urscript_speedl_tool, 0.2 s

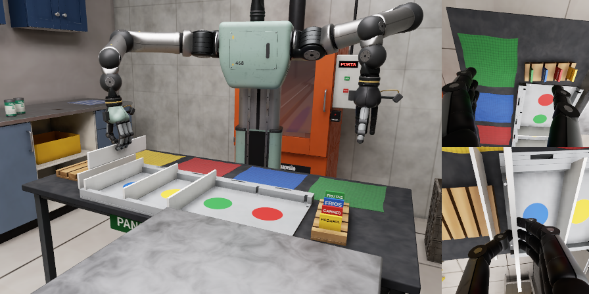R -377 317 1258, 8 100 -2, 90 -8 -43, 1, tips 0 -11 144, 23 8 146, 0 8 147, -23 8 146. L 445 222 1053, -1 100 0, -45 -1 -89, 126, tips 0 76 145, 23 -74 147, 0 -74 147, -23 -74 147. Base. Camera 460, 0 25 97, 100 -1 0

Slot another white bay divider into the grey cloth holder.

speedl(in_tool([0.000, 0.000, 0.000, 0.00, 0.00, 0.00]), a=5) # right
rq_move(255) # right
set_thumb([0.000, 0.000, 0.000]) # right
set_index([0.000, 0.000, 0.000]) # right
set_middle([0.000, 0.000, 0.000]) # right
set_ring([0.000, 0.000, 0.000]) # right
speedl(in_tool([0.000, 0.000, 0.000, 0.00, 0.00, 0.00]), a=5) # left
rq_move(0) # left
set_thumb([0.000, 0.000, 0.000]) # left
set_index([0.000, 0.000, 0.000]) # left
set_middle([0.000, 0.000, 0.000]) # left
set_ring([0.000, 0.000, 0.000]) # left
set_base([0.071, 0.275, 0.02])
